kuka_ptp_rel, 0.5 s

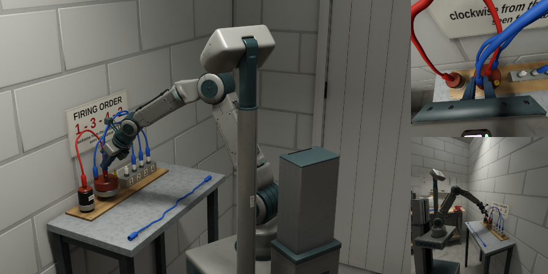R joints -19 21 15 103 -17 19 16, 594 316 164, 54 32 -78, 49 -87 -1, 17. Torso joints 453. Base. Camera -1043 820 850, 82 -47 -33, -50 -87 -2

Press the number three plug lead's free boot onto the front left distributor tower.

PTP_REL {A1 -5.82, A2 -0.60, A3 -6.83, A4 4.87, A5 -4.86, A6 -8.56, A7 5.70}
GRIP(0.0)
